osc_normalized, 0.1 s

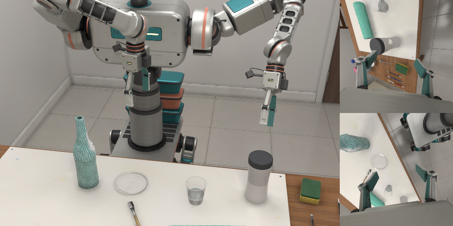R 441 74 296, 0 0 -100, -97 25 0, 115. L 434 537 220, 53 -6 -85, -81 26 -52, 115. Camera 1717 409 1030, -84 -14 -52, -17 99 -1

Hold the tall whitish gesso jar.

[0.013, -0.004, -0.010, -0.002, 0.002, -0.325, -0.60, 0.030, 0.012, -0.065, -0.181, -0.084, 0.160, -0.60]
